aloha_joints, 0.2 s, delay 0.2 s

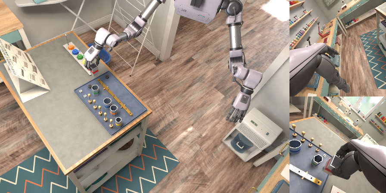R joints 30 22 85 7 -80 21, 611 -462 218, 0 0 -100, 91 -41 0, 35, tips 14 22 124, 23 72 125, 5 72 125, -12 43 56, -28 40 51. L joints 32 28 98 28 -92 4, 592 425 292, 0 0 -100, -100 0 0, 96, tips 15 12 123, 26 -105 124, 5 -106 125, -16 -106 122, -40 -102 103. Torso joints 784. Base. Camera 1398 146 1292, -55 -16 -82, -40 91 9
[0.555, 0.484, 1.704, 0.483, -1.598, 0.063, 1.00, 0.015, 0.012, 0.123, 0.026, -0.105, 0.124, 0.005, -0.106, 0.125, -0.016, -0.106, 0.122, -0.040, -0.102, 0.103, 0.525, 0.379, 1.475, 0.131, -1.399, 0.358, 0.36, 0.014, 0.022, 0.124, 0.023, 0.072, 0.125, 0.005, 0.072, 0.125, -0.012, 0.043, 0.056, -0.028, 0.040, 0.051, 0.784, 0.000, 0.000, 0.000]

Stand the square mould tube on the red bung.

[0.554, 0.483, 1.705, 0.481, -1.598, 0.062, 1.00, 0.015, 0.012, 0.123, 0.026, -0.105, 0.124, 0.005, -0.106, 0.125, -0.016, -0.106, 0.122, -0.040, -0.102, 0.103, 0.308, 0.675, 1.636, 0.410, -1.346, 0.454, 0.21, 0.019, 0.062, 0.108, 0.021, 0.049, 0.118, 0.005, 0.051, 0.117, -0.012, 0.043, 0.056, -0.028, 0.040, 0.051, 0.784, 0.000, 0.000, 0.000]
